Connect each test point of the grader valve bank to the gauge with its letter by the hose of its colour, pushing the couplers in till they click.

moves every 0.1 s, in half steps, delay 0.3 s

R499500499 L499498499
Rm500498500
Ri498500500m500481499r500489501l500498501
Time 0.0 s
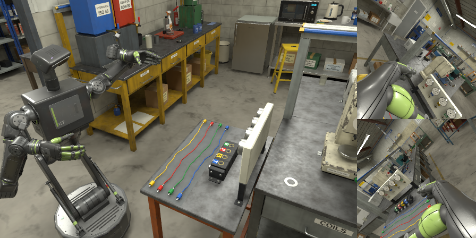C532 R386660466576513564564504423096t515488623i521606624m504606625r487607622l472604602e292718456 L458611571564520426425500434096t515512623i521394624m504394625r487393622l472396602e414639655

Ri496500500m500456485r500458494l502476507
Ri495500500m502446462r502437467l506446496
Rm502461457r503452448l507440467
Ri498500500m502484471l505464455
Rl501491466
Rm500499494l500501485
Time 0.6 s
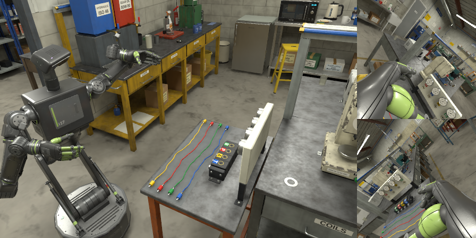C532 R386660466576513564564504423079t515488623i517606624m504559607r488560612l475574609e292718457 L458611571564520426425500434096t515512623i521394624m504394625r487393622l472396602e414639655

Rm500500495r500500498l500501496
R500492500r500500496l500501498 L499492499
R500478500r500500498e501480499 L499480499e500480500
R499464499r500500498e497464503 L499464499e503468500
R500460497e496460504 L500460497e504462499
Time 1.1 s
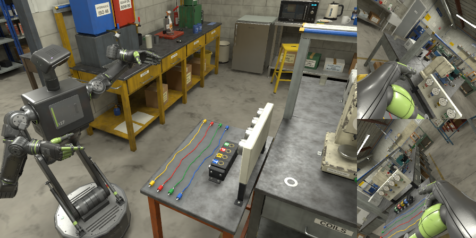C532 R386660466576513564564504423071t515488623i515606624m506543575r490540570l479539561e292718457 L458611571564520426425500434096t515512623i521394624m504394625r487393622l472396602e414639655

R500470497e499468504 L500468497e503470500
R499484499r500500499e500484503 L499482499e500484500
L499494499
hold
hold
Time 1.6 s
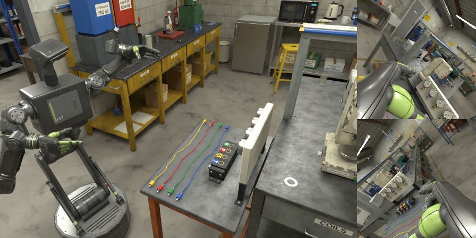C532 R386652466576513563564504423072t515488623i515606624m506543574r490540567l478539560e292710456 L458603571564520426425500434096t515512623i521394624m504394625r487393622l472396602e414631655

hold
hold
B502503502
B506509507
R503498500 B511517513
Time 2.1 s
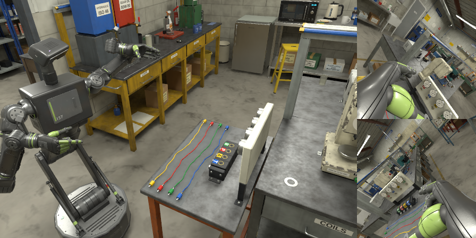C532 R386651466576513564564504423072t515488623i515606624m506543574r490540566l478539560e292710457 L458603571564520426425500434096t515512623i521394624m504394625r487393622l472396602e414630655

B516524519
B520532525
B524538530
B528544534
B531549537
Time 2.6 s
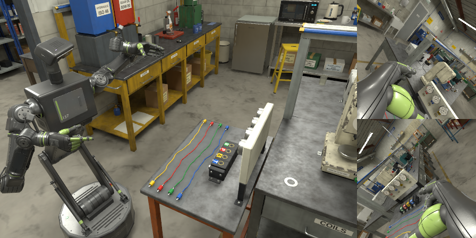C532 R399651471573512567567504426072t515488623i515606624m506543574r490540566l478539560e303710457 L466602579568520429428500431096t515512623i521394624m504394625r487393622l472396602e418630660

B533553540
B534556543
B535558545
B536559545
B536559545
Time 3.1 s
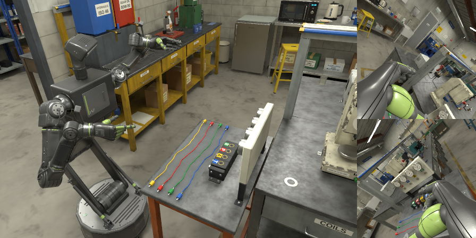C532 R439651492563513576577504436072t515488623i515606624m506543574r490540566l478539560e344710464 L491603608577520439438500422096t515512623i521394624m504394625r487393622l472396602e431630680

B536559545
B535556543
B533553541
B530549538
B528545534
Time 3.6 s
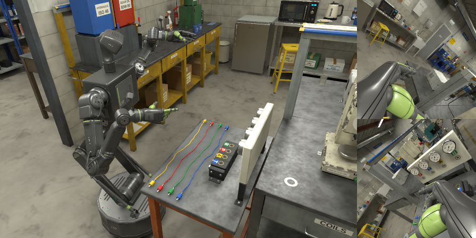C532 R484651525549513586586504450072t515488623i515606624m506543574r490540566l478539560e394710481 L515603648586521453452500412096t515512623i521394624m504394625r487393622l472396602e444630708

B524538530
B520532525
B516525520
B512517513
B507510508
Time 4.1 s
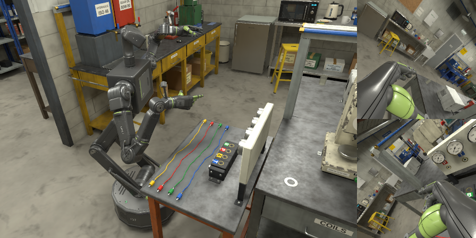C532 R514651555537513592592504462072t515488623i515606624m506543574r490540566l478539560e433710500 L529603681591521465464500407096t515512623i521394624m504394625r487393622l472396602e450630733

hold
hold
hold
hold
hold
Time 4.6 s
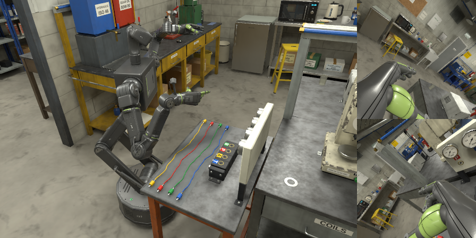C532 R522651563534513593594504465072t515488623i515606624m506543574r490540566l478539560e445710508 L532603690593521468468500405096t515512623i521394624m504394625r487393622l472396602e451629741

hold
hold
hold
hold
hold
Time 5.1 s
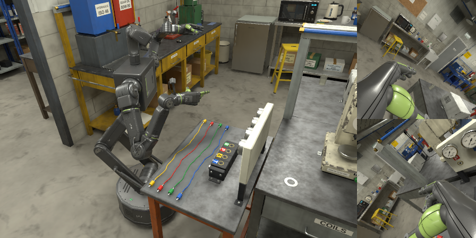C532 R521651563534513593594504465072t515488623i515606624m506543574r490540566l478539560e445710508 L532603690593520468468500405096t515512623i521394624m504394625r487393622l472396602e451630741

R500498497503500500500
R499496496509500503500e491498495
R497492492514502505500e484494488
R495490485521502507500e477494483
R493486482530500509500e470492482
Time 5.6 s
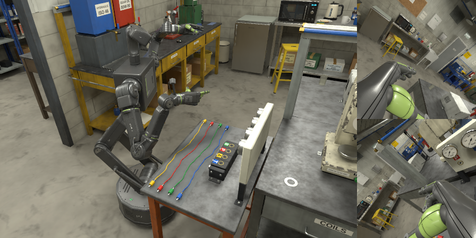C532 R521651563534511593594505465072t515488623i515606624m506543574r490540566l478539560e445710508 L531603690593520468468500405096t515512623i521394624m504394625r487393622l472396602e452630741

R494482477537500511500e463488478
R494478475544502512500e457484475
R492476470550502515500e453480471
R490472468554500516500e450474468
R489468462560498519500e448468467
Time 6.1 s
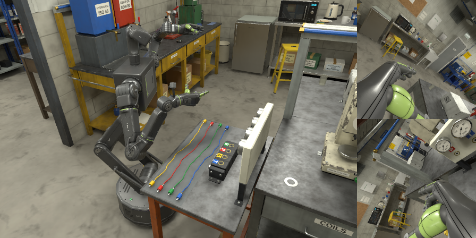C532 R520647559535490593592521468072t515488623i515606624m506543574r490540566l478539560e438707503 L531603690593520468468500405096t515512623i521394624m504394625r487393622l472396602e452630741

R491466458565496521500e447462466
R492462453571494521500e447454466
R492460451574494521500e448448467
R496460449578492523500e453440466
R499460449582488524500e460434467
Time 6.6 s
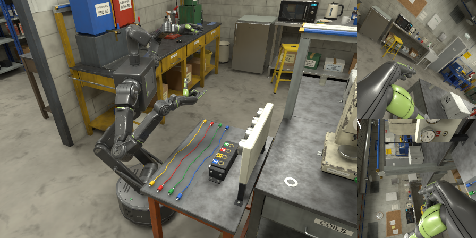C532 R518637548539448576586550490072t515488623i515606624m506543574r490540566l478539560e424700495 L531603690593520468468500405096t515512623i521394624m504394625r487393622l472396602e451630741

R500460448587486522500e464428468
R503464448588484521500e471424472
R509466450588482521500e481422473
R515470453588480518500e492420476
R519476457589478517500e500418477
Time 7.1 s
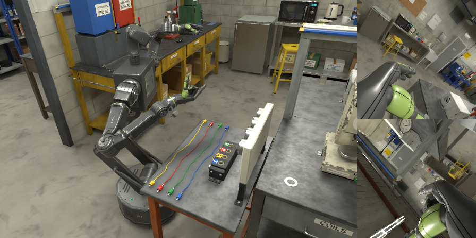C532 R517625533549417527572556542072t515488623i515606624m506543574r490540566l478539560e412682485 L531603690593520468468500405096t515512623i521394624m504394625r487393622l472396602e452630741

R521482464588476515500e511418483
R525486468588476513500e522422485
R525492474585478510500e529430487
R526498478584478508500e534432491
R528504485579478507500e541438495
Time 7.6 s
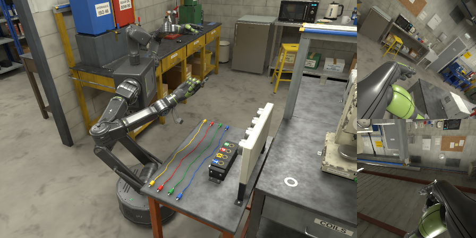C532 R522619519563428472551512585072t515488623i515606624m506543574r490540566l478539560e411661479 L531603690593520468468500405096t515512623i521394624m504394625r487393622l472396602e452630741

R530508490575480503500e545446496
R527512492569482500500e545452499
R524512495565484499500e545458502
R523514500561486497500
R521516501554488496500
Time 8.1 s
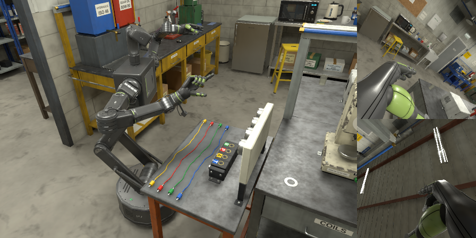C532 R530621514576465446533450580072t515488623i515606624m506543574r490540566l478539560e420643477 L531603690593520468468500405096t515512623i521394624m504394625r487393622l472396602e451630741

R517516503547490495500
R513516501541492495500
R510512501534494497500
R509510503527496498500
R506508503520496497500
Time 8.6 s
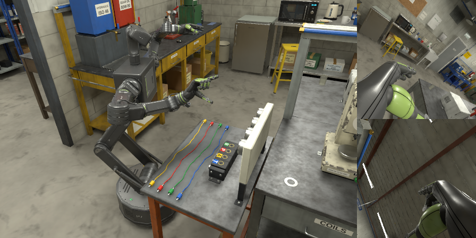C532 R536627514583491445523415548072t515488623i515606624m506543574r490540566l478539560e433634479 L531603690593520468468500405096t515512623i521394624m504394625r487393622l472396602e451630741

R504506501513498498500
hold
hold
R497498500500500500500
hold
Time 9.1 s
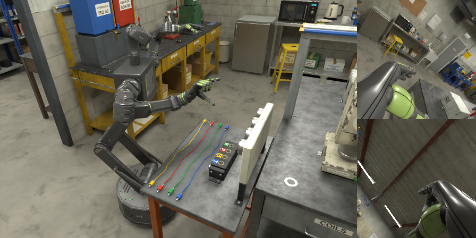C532 R538629514585500447519407531072t515488623i515606624m506543574r490540566l478539560e439632480 L531603690593520468468500405096t515512623i521394624m504394625r487393622l472396602e451630741

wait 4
R500498497
hold
hold
hold
Re504492504
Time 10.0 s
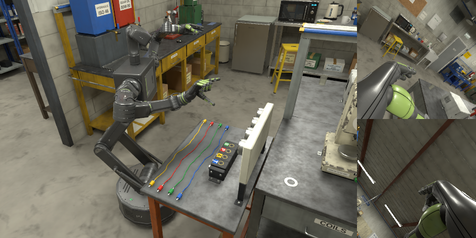C532 R538629514585500447520407531072t515488623i515606624m506543574r490540566l478539560e439632480 L531603690593520468468500405096t515512623i521394624m504394625r487393622l472396602e451630741

Re506472508
Re507458513
Re509450517
Re512450520
Re513446524
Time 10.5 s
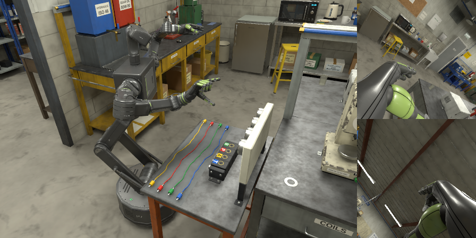C532 R538629514585500447519407531072t515488623i515606624m506543574r490540566l478539560e439630480 L531603690593520468468500405096t515512623i521394624m504394625r487393622l472396602e452630741

Re515442528
Rt500502501i500498501e518444531
R491486486503504497500t500512502i500489502e499462518
R480466469505510491500t500512501i500488501e472488501
R465444447508514486500t500512501i500490500e443508487
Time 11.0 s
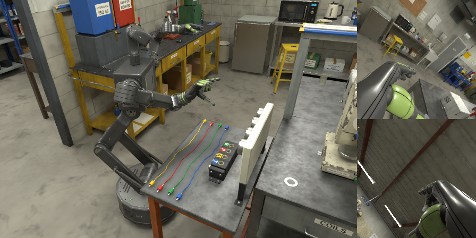C532 R538629514585500447519407531071t515488623i515605624m506543574r490540566l478539560e442616486 L531603690593520468468500405096t515512623i521394624m504394625r487393622l472396602e451630741

R452428429510518481500t500507500i500494499e425518480
R440426418514522480500i500491499e418532476
R436434413519522480500t500503498i500489500e419546477
R435446412525518480500t500509500i500489500e423560479
R433462414531516480500t500511500i500488500e432560484
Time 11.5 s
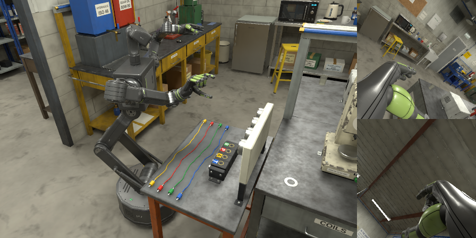C532 R529616501578494438512403523047t515504626i515589626m506543574r490540566l478539560e432613486 L531603690593520468468500405096t515512623i521394624m504394625r487393622l472396602e451630741

R443484418536514480500t500511500i500488500e450562485
R456510424542508482500t500509500i500489500e469566489
R472528431548502485500t500509500i500494500e473548493
R499552449555492489500t500510500i500496500e490544493
R531578468559484493500t500503499i500494499e517558488
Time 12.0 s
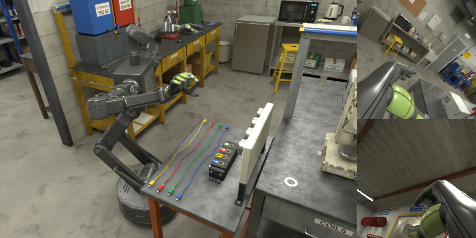C532 R512607478567501426495400494025t515516625i515570626m506543574r490540566l478539560e413628481 L531603690593520468468500405096t515512623i521394624m504394625r487393622l472396602e452630741

R559592496555478500500t502518495i503480493m500500498r500501498l501500498
R573592520547476503500t500503499i500498499m500500501r500501500l501500500
R578584537540474508500t501513497i501491497m500500499r500500499l500500499
R579576551534472508500t499495502i498508503m500500501r500500501l500500501
R576570562530472509500i498509502
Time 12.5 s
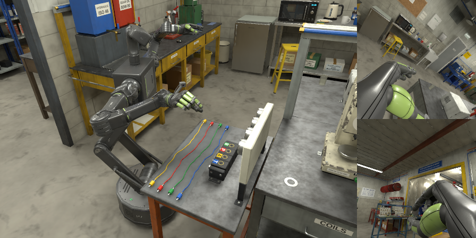C532 R519627470577532444495416445001t516533622i517553622m506543573r490540565l479539559e415646478 L531603690593520468468500405096t515512623i521394624m504394625r487393622l472396602e451630741

R572570569527474512500
R569568575524474512500i499505501e561546523
R565566579523474511500
R560564582521474512500
R554564588520472514500
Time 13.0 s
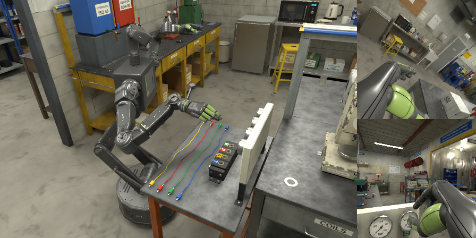C532 R540649487582552477519437425009t515529624i515563625m506543574r490541566l479539560e435675482 L531603690593520468468500405096t515512623i521394624m504394625r487393622l472396602e451630741

R550562592519474515500e549530530
R543560594519474515500e547526532
R539560595517474517500e544524532
R534562600517474517500
R529560603516476515500
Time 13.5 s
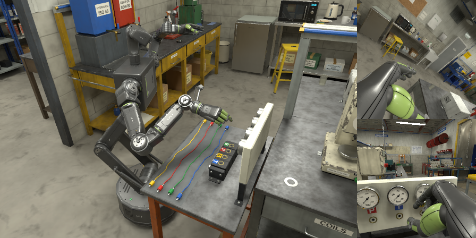C532 R556667512577564508545456422010t515528624i515564625m506543574r490541566l479539560e450685490 L532603690593520468468500405096t515512623i521394624m504394625r487393622l472396602e452630741

R523558603514476517500
R518558606513474518500e537520539
R512556606513476518500e535518539
R506556606513476518500e532520542
R501556609513476518500e529520545
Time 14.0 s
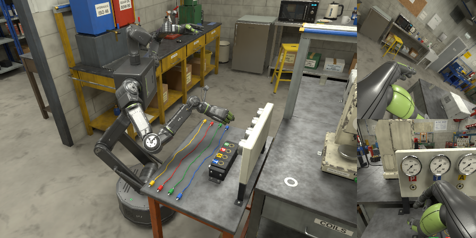C532 R563684541560572534568476431010t515528624i515564625m506543574r490541566l479539560e462693500 L532603690593520468468500405096t515512623i521394624m504394625r487393622l472396602e451630741

R496556608512476517500
R493558605512478517500
R496572579507484513500
R501588548504492507500
R505584524
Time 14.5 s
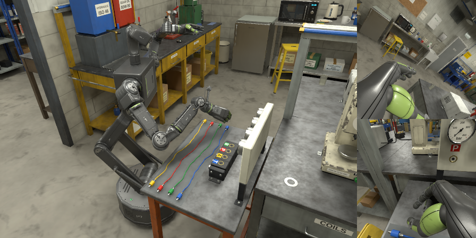C532 R564700572538575554584496446010t515528624i515564625m506543574r490541566l479539560e471698512 L532603690593521468468500405096t515512623i521394624m504394625r487393622l472396602e452630741

R504566513e488520513
R501536504e493508504
hold
R499500499
R499498499
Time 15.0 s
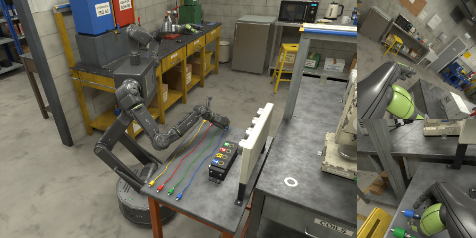C532 R564721583531575558587502451010t515528624i515564625m506543574r490541566l479539560e469706521 L532603690593520468468500405096t515512623i521394624m504394625r487393622l472396602e451630741

hold
hold
hold
R497496497
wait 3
R500500497
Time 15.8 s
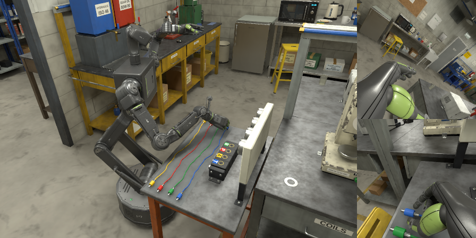C532 R564721583531575558587502451010t515528624i515564625m506543574r490541566l479539560e469706521 L532603690593520468468500405096t515512623i521394624m504394625r487393622l472396602e452630741

R501504496
R500506494
R499508496
R499508496
R501508496
R501508496
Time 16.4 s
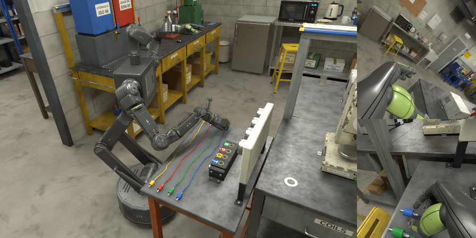C532 R565722582531575558587502451010t515528624i515564625m506543574r490541566l479539560e469706521 L532603690593520468468500405096t515512623i521394624m504394625r487393622l472396602e452630741

R501508496
R500508494
R500508494
R499508496
R500508497
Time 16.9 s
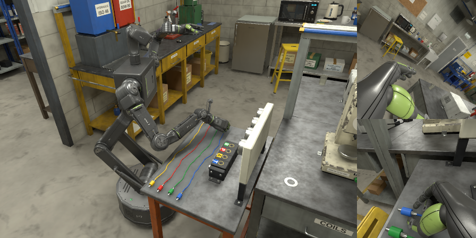C532 R565725581531575558587502451010t515528624i515564625m506543574r490541566l479539560e468707521 L532603690593520468468500405096t515512623i521394624m504394625r487393622l472396602e452630741

R503508497
R504508499
R503510500
R503508500
R501508499
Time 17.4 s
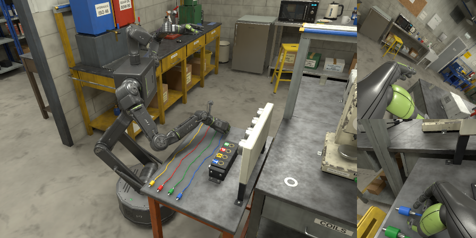C532 R566728581531575558587502451010t515528624i515564625m506543574r490541566l479539560e467708521 L532603690593520468468500405096t515512623i521394624m504394625r487393622l472396602e452630741

R503508497
R503508500
R503506500
R497498497i500501500
hold
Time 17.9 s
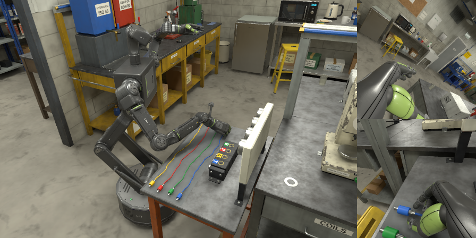C532 R567730580531575558587502451010t515528624i515564625m506543574r490541566l479539560e467708522 L532603690593520468468500405096t515512623i521394624m504394625r487393622l472396602e452630741

R499498499i500502500
Ri500501500
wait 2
Rt500505500i500496500
hold
Ri500496500
Rt499504500i500496500
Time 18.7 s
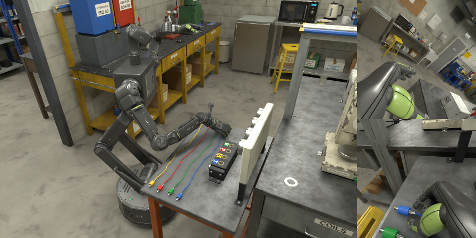C532 R567731581531575558587502451010t515528624i515564625m506543574r490541566l479539560e467708522 L532603690593520468468500405096t515512623i521394624m504394625r487393622l472396602e452630741

Rt500503500i501496500
Rt500504500i501496500
Rt500504500i500496500
Rt500501500i500499500
Rt500505498i500495498m500500499r500500499l500500499
